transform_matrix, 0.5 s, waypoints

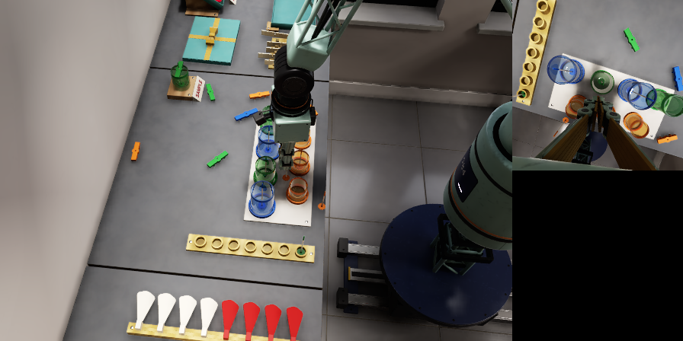R 645 61 906, 0 0 -100, 17 -98 0, 1. Base. Camera 650 799 1979, 5 -55 -84, -99 -10 0
matrix: 0.985 0.174 0.000 0.645 0.174 -0.985 0.004 0.061 0.001 -0.004 -1.000 0.906; gripper: 0.001
base: 0.000 0.000 0.000

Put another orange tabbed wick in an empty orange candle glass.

matrix: 0.985 0.174 0.000 0.641 0.174 -0.985 0.004 0.043 0.001 -0.004 -1.000 0.989; gripper: 0.000
